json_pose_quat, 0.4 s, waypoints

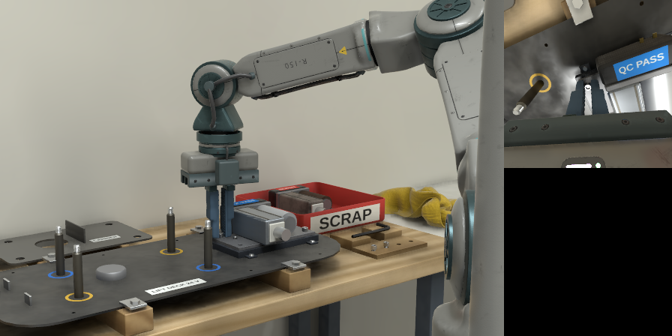R 598 44 862, -1 1 -100, -15 -99 -1, 9. Camera -495 608 1192, 85 -49 -19, -49 -87 0
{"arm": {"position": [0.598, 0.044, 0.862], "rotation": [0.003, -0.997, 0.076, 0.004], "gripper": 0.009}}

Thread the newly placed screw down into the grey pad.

{"arm": {"position": [0.598, 0.044, 0.863], "rotation": [0.002, -0.842, 0.540, 0.002], "gripper": 0.000}}
